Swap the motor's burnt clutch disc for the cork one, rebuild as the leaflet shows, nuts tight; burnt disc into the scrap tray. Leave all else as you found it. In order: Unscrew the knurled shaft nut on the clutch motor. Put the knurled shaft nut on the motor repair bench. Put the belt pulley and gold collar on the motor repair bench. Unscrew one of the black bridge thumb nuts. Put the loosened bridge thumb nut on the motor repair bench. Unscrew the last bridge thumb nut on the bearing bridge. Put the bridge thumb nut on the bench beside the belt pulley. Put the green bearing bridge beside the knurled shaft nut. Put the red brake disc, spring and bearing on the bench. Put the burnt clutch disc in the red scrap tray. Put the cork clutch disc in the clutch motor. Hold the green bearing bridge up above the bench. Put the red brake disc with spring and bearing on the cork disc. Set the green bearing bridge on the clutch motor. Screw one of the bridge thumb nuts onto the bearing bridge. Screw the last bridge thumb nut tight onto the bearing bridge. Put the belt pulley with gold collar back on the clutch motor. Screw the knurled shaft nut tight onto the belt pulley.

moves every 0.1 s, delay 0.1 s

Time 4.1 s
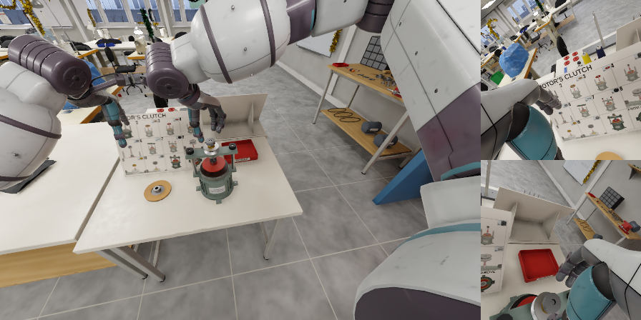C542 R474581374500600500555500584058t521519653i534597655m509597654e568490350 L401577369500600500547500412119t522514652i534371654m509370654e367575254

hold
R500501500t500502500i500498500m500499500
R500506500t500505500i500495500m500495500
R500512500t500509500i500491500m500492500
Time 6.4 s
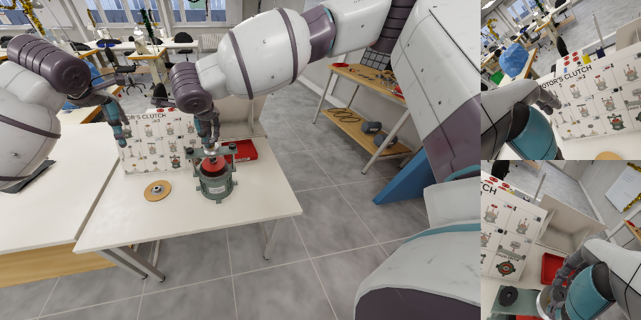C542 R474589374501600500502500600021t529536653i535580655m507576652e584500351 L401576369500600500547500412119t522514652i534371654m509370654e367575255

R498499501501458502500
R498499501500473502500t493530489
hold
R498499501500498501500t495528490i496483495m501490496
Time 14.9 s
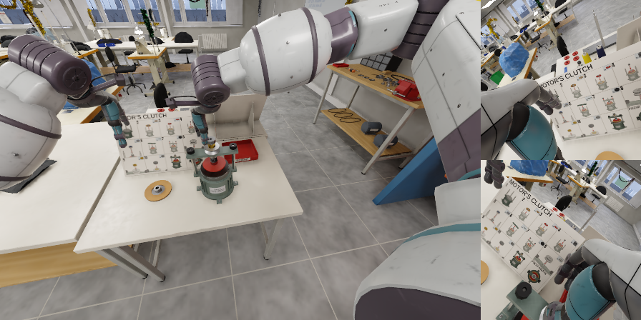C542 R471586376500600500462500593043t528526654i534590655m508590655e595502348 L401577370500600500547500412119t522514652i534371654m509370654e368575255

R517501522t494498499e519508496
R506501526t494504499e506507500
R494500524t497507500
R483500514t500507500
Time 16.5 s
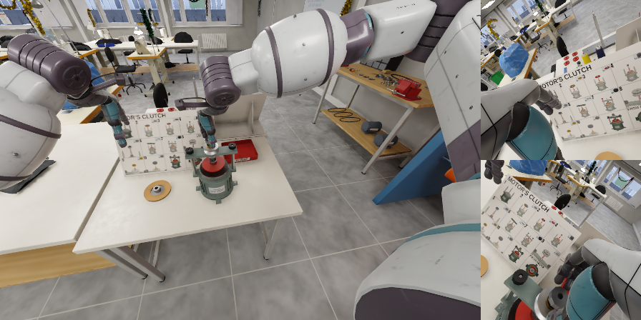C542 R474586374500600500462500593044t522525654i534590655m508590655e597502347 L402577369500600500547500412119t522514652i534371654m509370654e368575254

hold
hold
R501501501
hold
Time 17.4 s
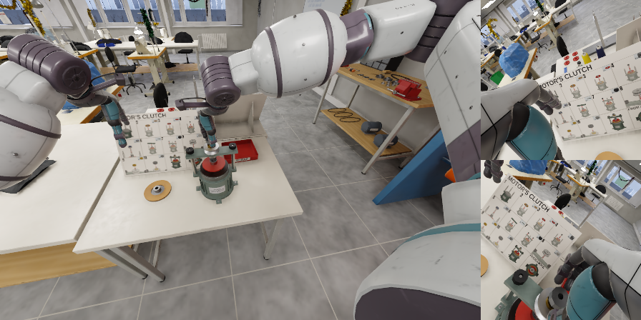C542 R474586374500600500462500593043t522526653i534590655m509590655e597502347 L401576369500600500547500412119t522514652i534371654m509370654e368575254

Rt500509500m500490500 Lt500491501i500511500m500510500
Rt500510500i500494500m500494500 Lt500489501i500510500m500511500
Rt500503500i500495500m500495500 Lt500489500i500510500m500511500
Rt500505498i500496499m500496498 Lt500489500i500506500m500511500
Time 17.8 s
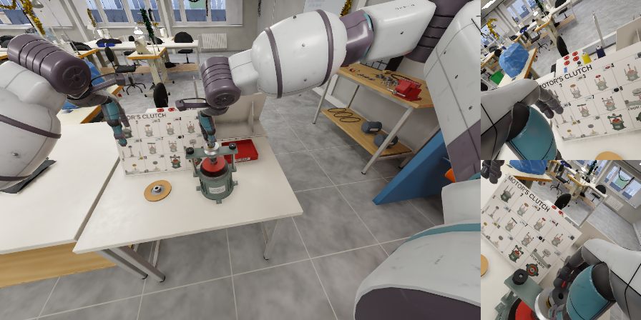C542 R474587374500600500462500593028t522533654i534581655m509582655e597502347 L401577369500600500547500412095t522500654i534387655m509384654e368575254

Rt501514496i499492497m499492496 Lt500490500i500505500m500505500
Rt502523493i499490496m499489495 Lt499496500i500504500m500505500
Rt502522494m499490496 Lt500496500m500504500
R500498500t502523493i499489497m500489496 Lt500496500i500503500
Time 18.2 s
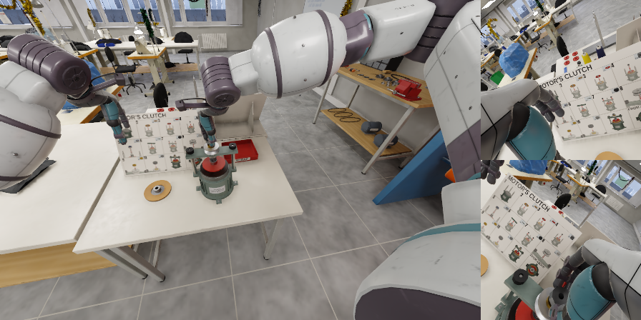C542 R474587374500600500462500593025t522534653i534579654m509580654e597502347 L401577369500600500547500412079t521492653i534393655m509391654e368575254

R500491500t502522494 Lt500501500i500501500m500501500
R501483500 L502500500t499500500i500501500m500501500
R504479501 L511499500500501500500
R510482503 L522498501500503500500t500499500
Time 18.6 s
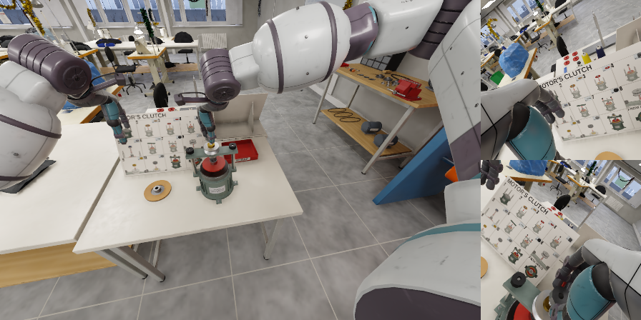C542 R475582374500600500462500593025t522534653i535579654m509580654e598501346 L402577369500600500547500412077t521491654i534394655m509393654e368575254

R524491508 L535498502500504500500
R537503513e537514488 L545498503500505500500
R545512516e543523486 L550498504500506500500
R548519516e543526484 L552498504500506500500
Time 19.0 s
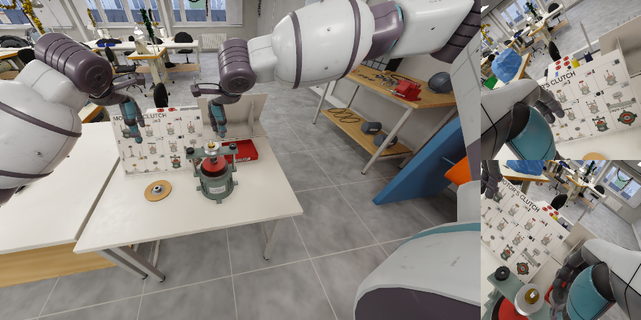C542 R488581379500600500462500593025t522534653i535579654m509580654e612505341 L420575371500600500540500408076t521490653i534394655m509393654e374576262

R547523515e542526482 L551500503500506500500
R545526515e537527482 L550500503500506500500
R543529515 L550501503499506500500
R542532515 L551501503500506500500
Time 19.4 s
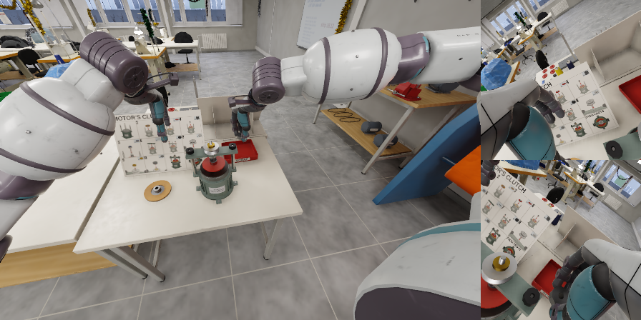C542 R505591385500600500462500593025t522534653i535579654m509580654e626513335 L439576372500600500533500406076t521490653i534394655m509393654e380576269

R540535514 L551502503500507500500e522500521
R538537513 L550504503500507499500e522500520
R536539512 L548506504500506499500e522499519
R533541511501501500500 L545509503500505500500e514489516
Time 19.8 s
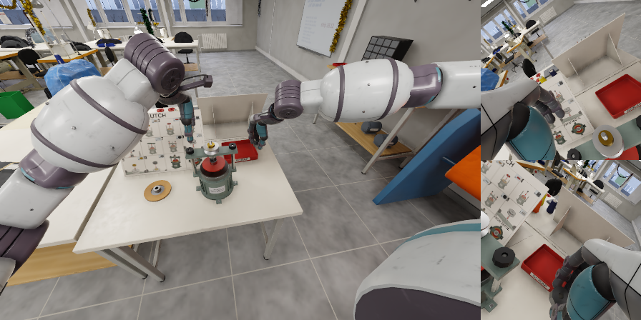C542 R524608391500600499462501593025t522534653i535579654m509580654e640526326 L463577373500600500523500403076t521490653i534394655m509393654e392576280

R529545510 L535513502500505500500e507489509
R525547508 L523517501500504499500e501492503
R521549507 L510521500e494494498
R517550506 L502520500e493499495
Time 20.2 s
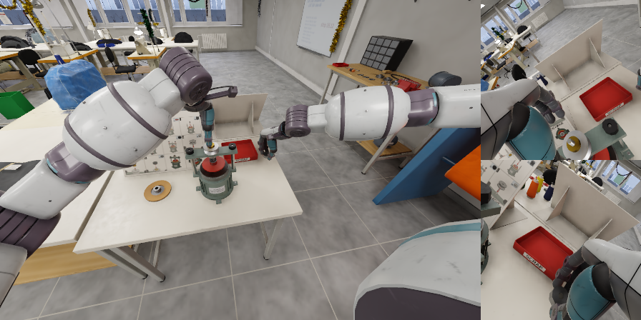C542 R535628395500600500463500593025t522534653i535579654m509580654e643532323 L474584374499600500518500402076t521490653i534394655m509393654e393572283

R512548504 L499513500
R506543502
R503535501
R501525500
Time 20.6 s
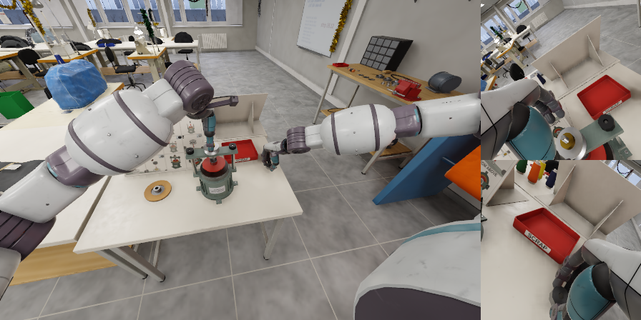C542 R538645396500600500463500593025t522534653i535579654m509580654e641535326 L474588374500600500517500402076t521490653i534394655m509393654e392573282

R500518500
R500515499
R500509500
hold
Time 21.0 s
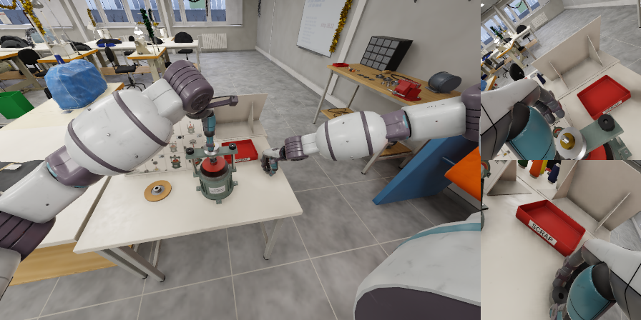C542 R538653396500600500463500593025t522534653i535579654m509580654e637537330 L474588374500600500517500402076t521490653i534394655m509393654e392573282

hold
hold
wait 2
L500507501t500498500i500503500m500503500
L501514501t500494500i500507500m500507500
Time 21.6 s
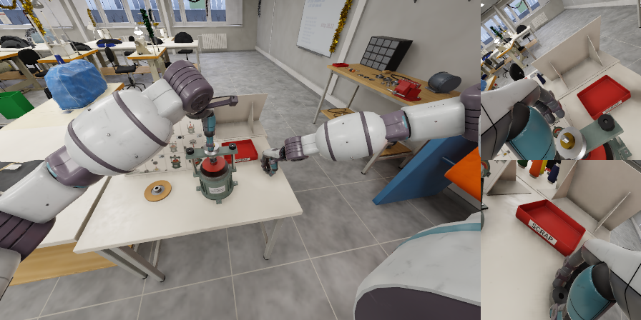C542 R538653396500600500463500593025t522534653i535579654m509580654e637537330 L474588374500600500517500402075t521490653i534395655m509394654e392573282

L501518501t500491500i500510500m500510500
L500517501t500489500i500511500m500511500
L500514501t500490500i500511500m500511500
L500510500t500491500i500511500m500511500
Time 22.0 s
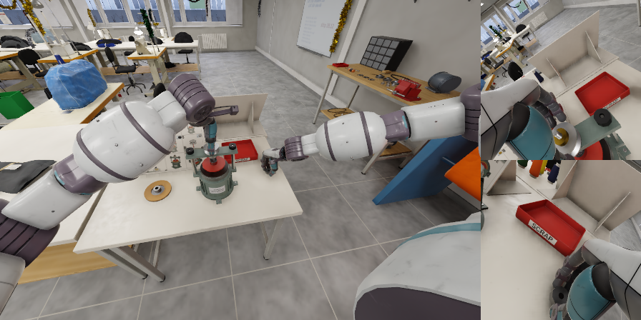C542 R538653396500600500463500593025t522534653i535579654m509580654e637537330 L475595374500600500517500402052t521480654i534407655m509407655e392577280

L500505500t500499500i500501500m500501500
Rt503522494i497489497 Lt501489498i499504499m500503498
Lt502480496i499508498m500507497
Lt502478496i499511498m500510497
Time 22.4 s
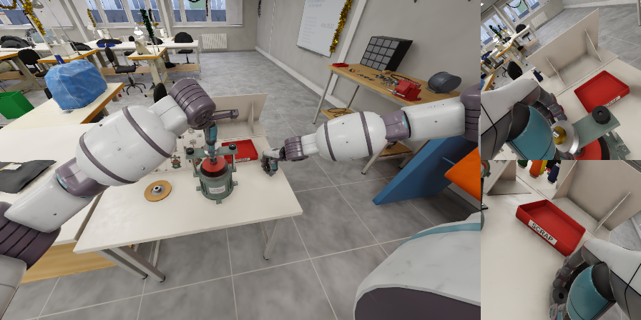C542 R538653396500600500463500593025t522534653i534579654m509580654e637537330 L475597374500600500517500402050t522478653i534408655m509407654e392578280

Lt501476495i499514497m500513497
hold
hold
Lt502476495
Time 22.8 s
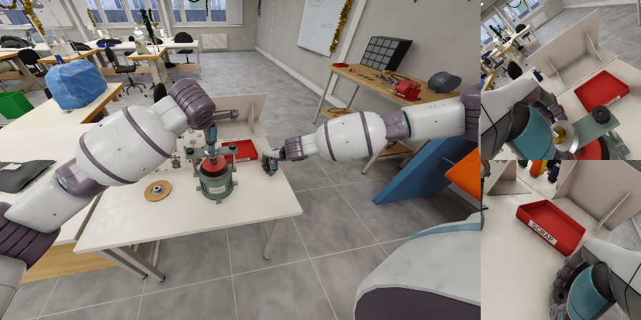C542 R538653396500600500463500593025t522534653i533579654m509580654e637537330 L475597374500600500517500402049t521478653i534409654m509408654e392578280

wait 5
Rt502511497i499494498m500495498 L500489501
R500501500t499500500i500499500m500499500 L500477501e499485506
Rt500499500i500501500m500501500 L500468500
Ri500501500 L500467499
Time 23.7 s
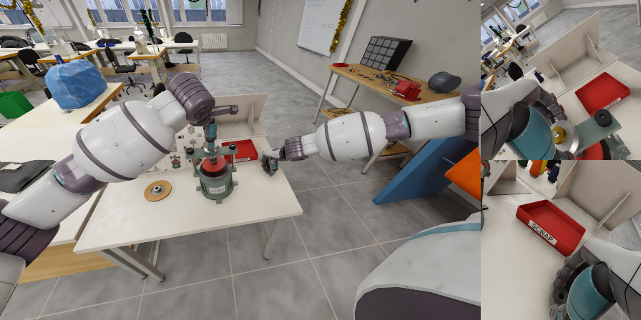C542 R538652396500600500463500593027t522532653i534580654m509581654e637537329 L475590374500600500517500402049t521478653i534409654m509408654e392573282

Rt501500500i500501500m500501500 L497469498
Rt500499500i500501500m500501500 L491476494
Rt500495500i500506500m500505500 L480489487
R500499500t500491500i500512500m500511500 L469500480e473502477
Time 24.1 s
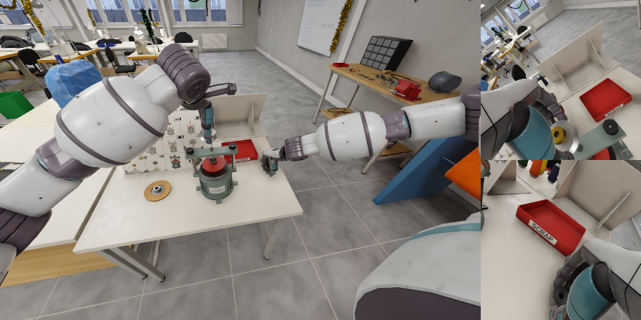C542 R538652396500600500463500593030t522532653i534581655m509582654e637537329 L473579373500600500517500402049t521478653i534409654m509408654e391569282

R500489500t500489500m500509500 L461510475e467507468
R500477500i500505500 L458514473e466511462
R498467499t500499500m500501500 L459518472e468513459
R495462497500501500500t500502500e509495491 L460521472e470513457
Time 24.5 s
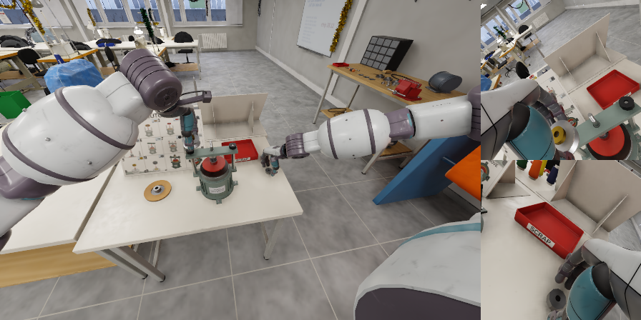C542 R539648396500600500463500593050t522522653i534592655m509592654e639536327 L458582363500600500517500402049t521478653i534409654m509408654e379572270

R489456495500503500500t500503500e506494494 L461524474e472514456
R481452493499504500500e500490499 L462527475e474513455
R475451491499504499500e494487505 L463529476
R472452489499504499500 L463530477
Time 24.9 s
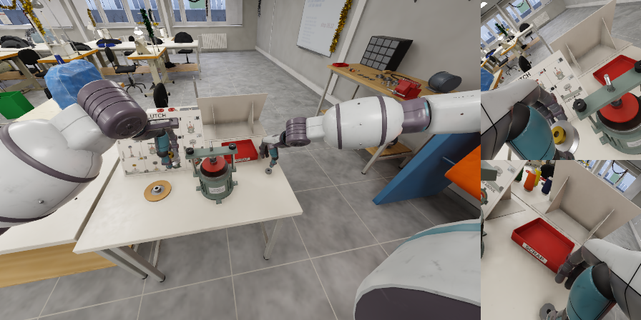C542 R533627394499600500467499594048t522524653i534592655m509592654e641531325 L439594351500600500517500402049t521478653i534409654m509408654e364579246

R470453487500504499500 L465533477
R468454487500504500500 L467535478
R467455487499504500500 L470537480500500501500
R466456487499504499500 L471539482e489507458
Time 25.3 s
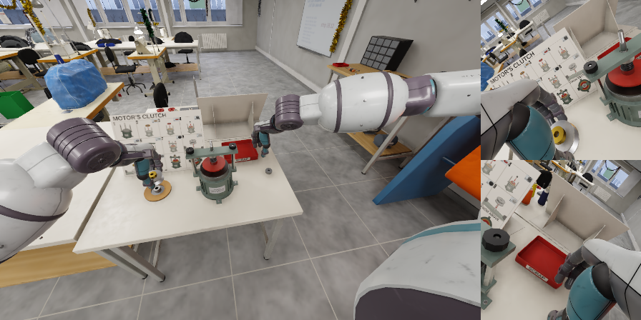C542 R520607388499600501473499596048t522524653i534592655m509592654e635523330 L425608341500600500517500402049t521478653i534409654m509408654e358584226

R464457486499504499500 L474543483t503476496i498513498e492507460
R463459485500504500500e470474517 L477545485e495509463
R463462485500504500500e468474516 L481548488e499511469
R466468485499504499500e467474515 L485548490e501512475
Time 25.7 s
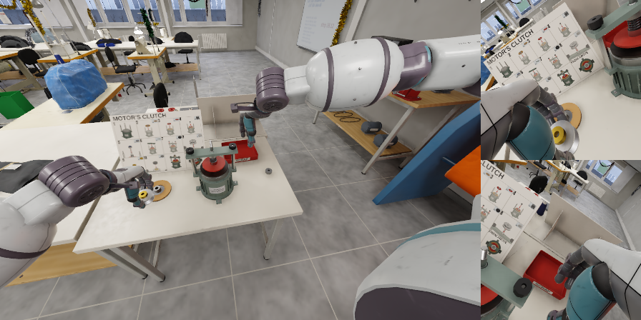C542 R506590382499600501479499598048t522524653i534592655m509592654e623512337 L414627334500600500517500401049t522478653i534409655m509409654e355588211

R471480489499503499500e470479513 L491545494e503513482
R478493492500502500500 L495540496e504513488
R489508496500501500500 L498531499e504511493
R497517499 L500523500
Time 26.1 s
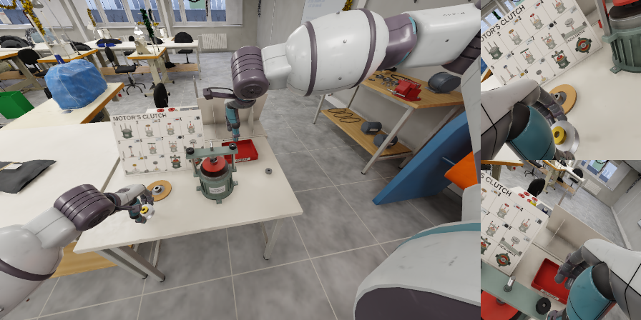C542 R495583378500600500483500598048t522524653i534592655m509592654e613506341 L411645332500600500517500402049t522478653i534409655m509409654e357593205

R501514500 L500518500
L500514499
L500508499
hold
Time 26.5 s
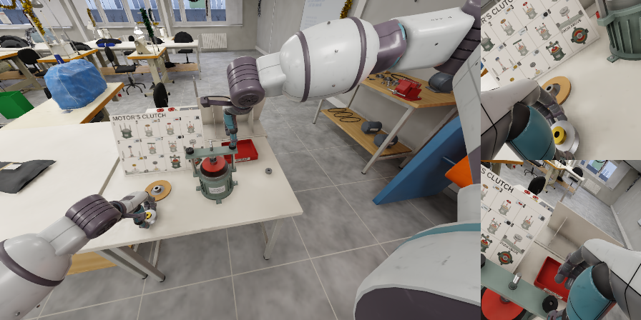C542 R494587378500600500483500599048t522524653i534592655m509592654e613507342 L411652332500600500517500402049t522478653i534410655m509409654e358596204

hold
hold
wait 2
R499500500
R498500501
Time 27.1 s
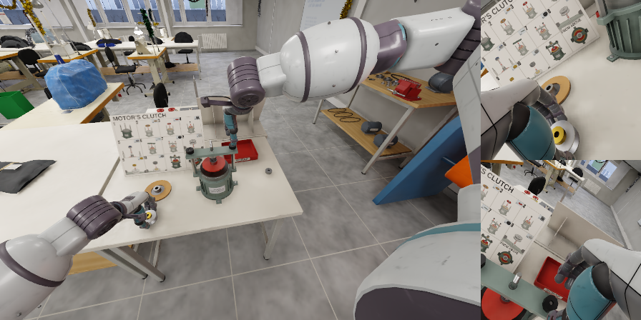C542 R495587378500600500483500598048t522524653i534592655m509592654e612507342 L411652332500600500517500402049t522478653i534410655m509409654e358596205

hold
hold
hold
R500507500 L500502500t501487498i499506499m500506499
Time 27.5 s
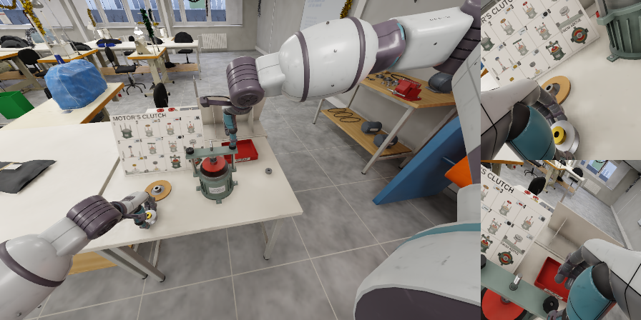C542 R494587378500600500483500598048t522524653i534592655m509592654e612507342 L411652332500600500517500402049t522478653i534410655m509409654e358596205

R501514500 Lt500501500i500501500m500501500
R501517500 Li500499500m500499500
R500516500
R500514500 L500501499t500499500i500499500m500499500
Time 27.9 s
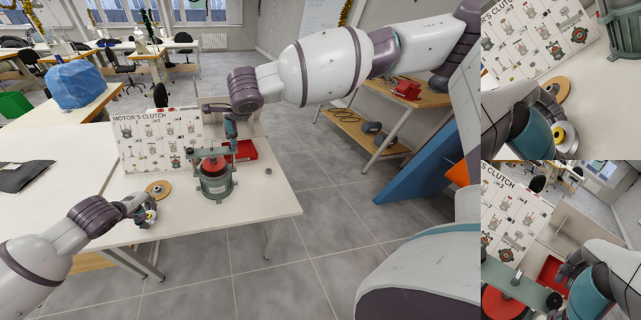C542 R494593378500600500483500598048t522524653i534592655m509592654e611509343 L411653332500600500517500402053t522481654i534408655m509407655e358596204

R501510502 Lt500501500i500499500m500499500
R507504514 Lt500504500i500495500m500495500
R512501527 L500498500t500508500i499489500m500491500
R508500529e504506499 L500489500t500506500m500491500
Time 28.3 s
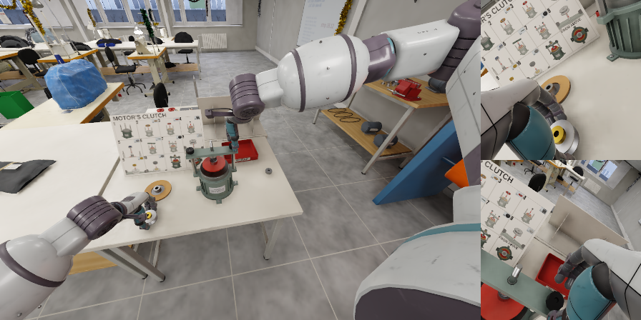C542 R497596383500600500483500598051t522520653i534592655m509592654e613510343 L411652332500600500517500402061t522484654i534403655m509402655e358596205

R500499525t500504500 L500478501t500503500i500495500m500495500
R488500516t501506500 L500470502t500499500m500499500
R480500507t503507500 L500465502t500499500
R477500494 L499457506e493483512
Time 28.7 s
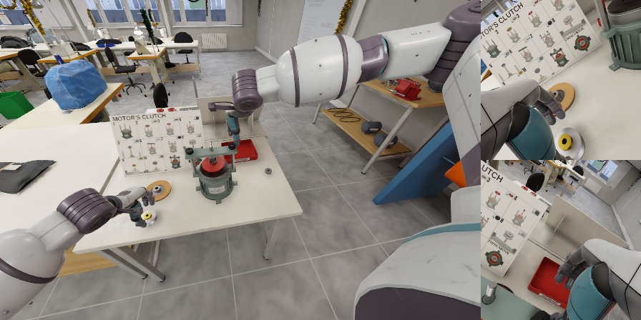C542 R495596390500600500482500598048t517523653i534592655m509592654e611511344 L410643332499600500517500402069t522487654i534397655m509397655e356593205

R480500483t507502501 L500451510e493480518
R489500476t508494502 L501447514e496481523
R499501475t506488503 L502447516e498482526
R511501483t501484502 L502447518e499482528
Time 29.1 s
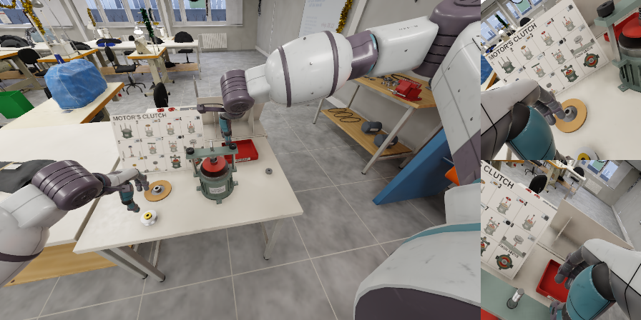C542 R489596384500600500482500598035t526536652i534592655m509592654e606509346 L411622337500600500517501402068t522486654i534397655m509398655e355586212

R520501493t497485501 L502449519e500482529
R522500506t495489500 L502449521e501481530
R519501514t492495500 L502450523e503480532
R510501520t492502500 L501451523e504479532
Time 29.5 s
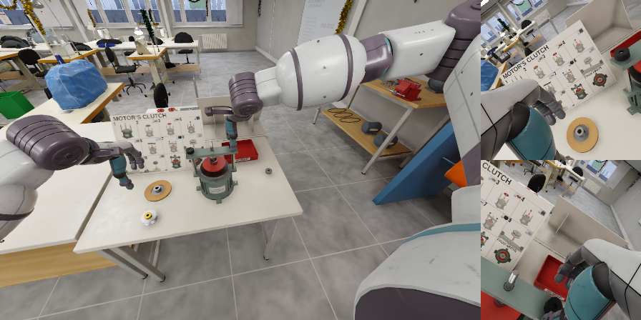C542 R496596384500600500483500599058t525514654i534592655m509592654e613511343 L411598347500600500517500402068t522486654i534397655m509398655e355576228

R500500521t494507500 L501453523e505478531
R489500515t497510499 L501462519
R481500507t500511499 L500470515
R478500494t504510499 L499484508
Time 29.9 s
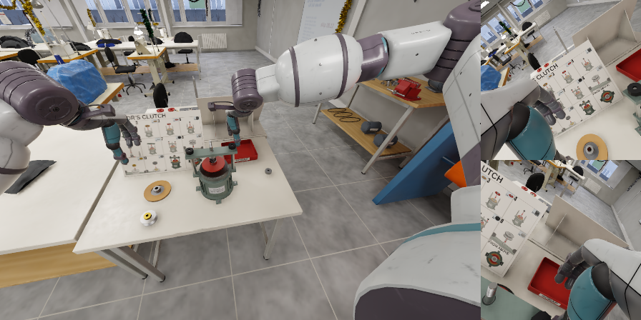C542 R494596390500600500482500598050t512521652i534592655m509592654e609510344 L412581354500600500517500402068t522486654i534397655m509398655e356568239

R479499483t509506500
R487500476t512499502
R498501473t511489503e501503500
R511502473t507482504 L500499499
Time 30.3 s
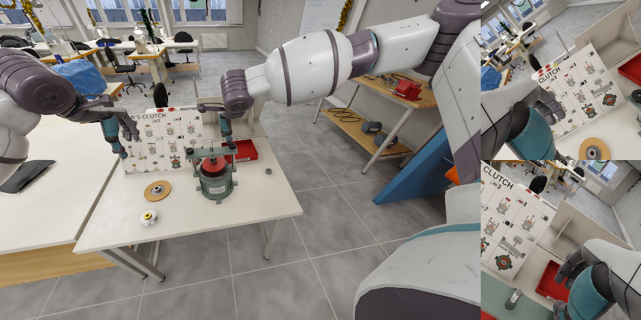C542 R489595385500600500482500598029t522543650i534592655m509592654e605508346 L412580355500600500517500402068t522486654i534397655m509398655e357568239

R520502476t501478504
R516501487t497483502
R507501496t496496500
R500501500t496503499
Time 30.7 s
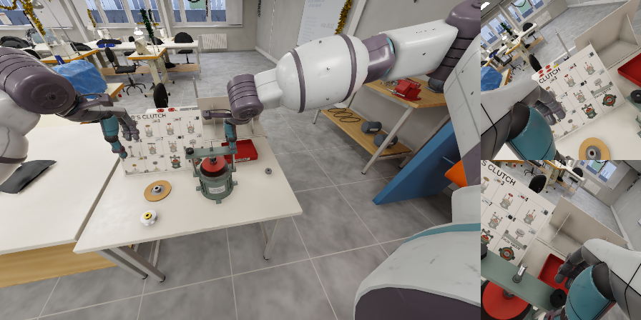C542 R494596378499600500483499598053t525519654i534592655m509592654e611510344 L412579355499600500517500402068t522486654i534397655m509398655e356568240

Rt496505499
hold
Rt499502500
L502499499
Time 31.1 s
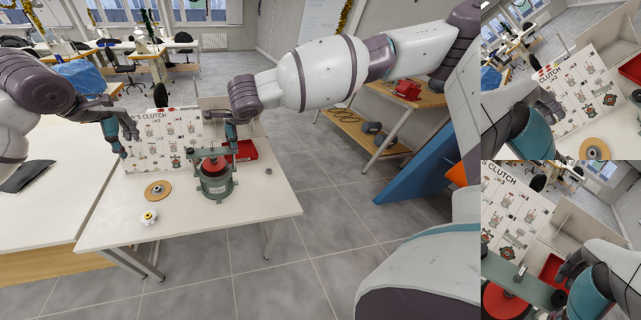C542 R494596378500600500483500598048t521523653i534592655m509592654e611510343 L412579355500600500517500402068t522486654i534397655m509398655e357568240

R501500499
hold
hold
hold
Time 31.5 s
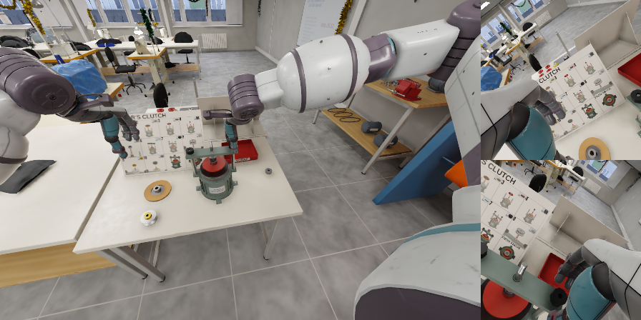C542 R495596377500600500483500598047t521524653i534592655m509592654e612510343 L412579355500600500517500402068t522486654i534397655m509398655e357568240

hold
R507499515
R512499530
R508499532
R499500525
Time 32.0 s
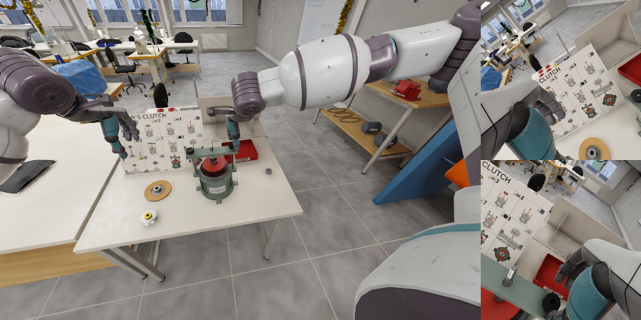C542 R498595385500600500483500598051t520520654i534592655m509592654e614511343 L412579355500600500517500402068t522486654i534397655m509398655e357568240

R488500516t502505500
R480500507t503505500
R478499494t504505500e481498509
R480500483t507501500
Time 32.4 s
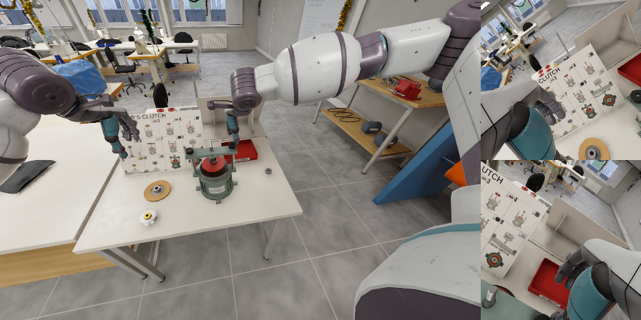C542 R493595390500600500482500598043t516528653i534592655m509592654e607509345 L412579355499600500517500402068t522486654i534397655m509398655e357567239

R489500476t508494501
R499501475t506488502
R511501482t501484502
R520501493t496485502
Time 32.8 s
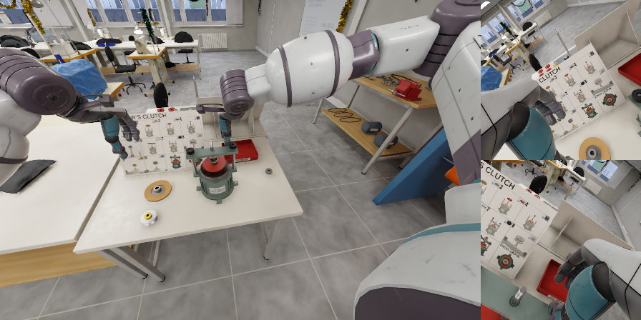C542 R490595383500600500483500598041t527531653i534592655m509592654e608509345 L412580355500600500517500402068t522486654i534397655m509398655e358568240

R522501506t495490501
R520501515t493495500
R511501520t492502500
R500500521t494507499
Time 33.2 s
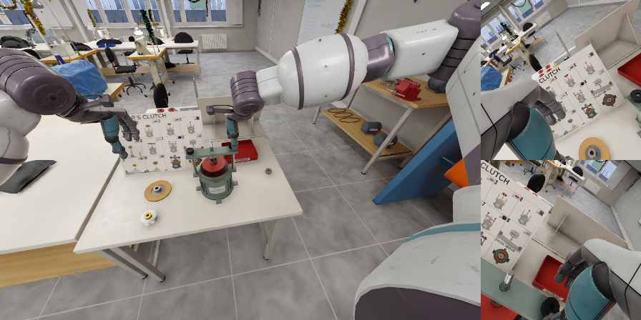C542 R497595386500600500483500599058t523513654i534592655m509592654e613511343 L412579355499600500517500402068t522486654i534397655m509398655e357568240

R488500515t497509499e489499506
R481500506t500508499e482499509
R479499494t504507500
R481499483t508504501
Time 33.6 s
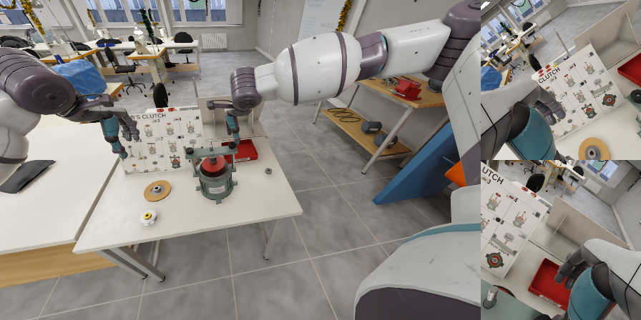C542 R493595390500600500482500598047t512525652i534592655m509592654e608509345 L412579355499600500517500402068t522486654i534397655m509398655e357567240

R488500476t513498502
R497501474t513489503
R509502481t509481504
R519502490t502475504
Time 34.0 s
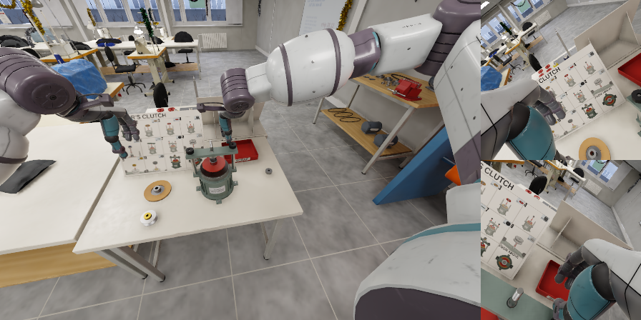C542 R490594383500600500482500598033t528538651i534592655m509592654e607508345 L412579355500600500517500402068t522486654i534397655m509398655e358568239

R524502504t497481502
R522502514t493489500
R512501520t492497500e508507497
R500500521t492505500
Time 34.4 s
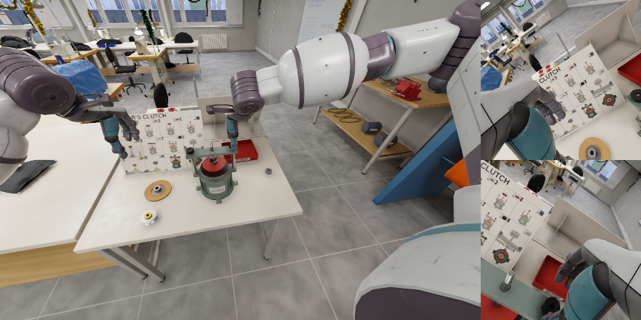C542 R497595385500600500483500599061t527511654i534592655m509592654e613511343 L412579355499600500517500402068t522486654i534397655m509398655e357568240

R488500515t494509500
R481500507t498513500
R479501494t504511499
R481501483t509508500
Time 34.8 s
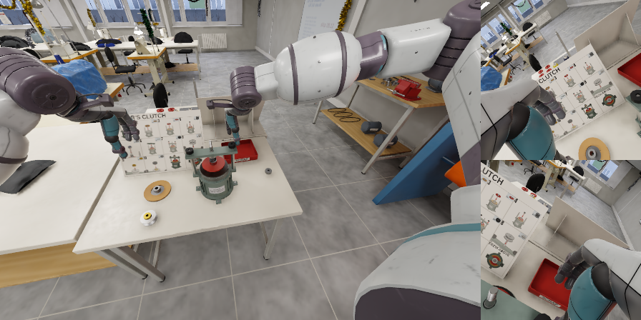C542 R494595390500600500482501598053t512518653i534592655m509592654e609510344 L412579355499600500517500402068t522486654i534397655m509398655e357568240

R488501476t514501501
R497501473t512491502
R511502473t507484503
R521501478t501485502e521506491
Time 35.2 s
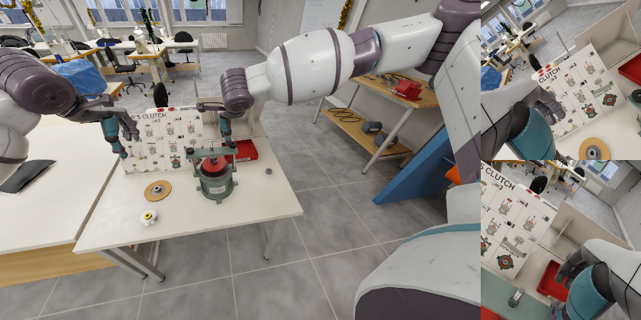C542 R490595382500600500482500598041t526531652i534592655m509592654e608508345 L412579355500600500517500402068t522486654i534397655m509398655e358568239

R516501488t499492501e516507494
R506501497t496499500
Rt495502500
Rt496503500
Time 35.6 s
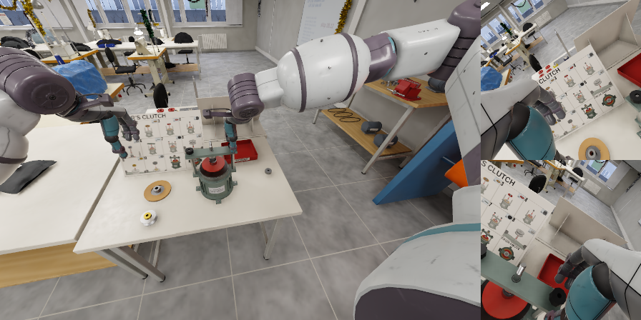C542 R494595378499600500483500598050t524522653i534592655m509592654e611510343 L412579355499600500517500402068t522486654i534397655m509398655e357568240

hold
hold
R508500514
R513500528
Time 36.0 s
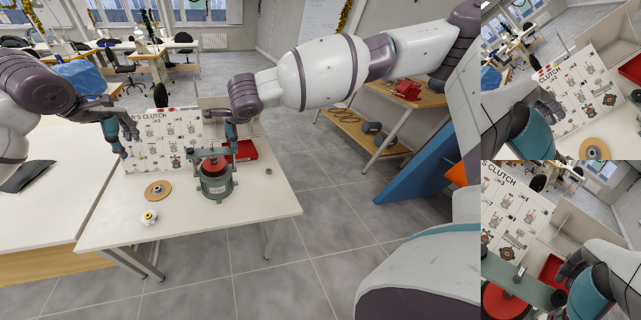C542 R495595378500600500483500598048t521524654i534592655m509592654e612510343 L412579355500600500517500402068t522486654i534397655m509398655e357568240

R509500531
R499500524
R488500515t502502499
R481500505
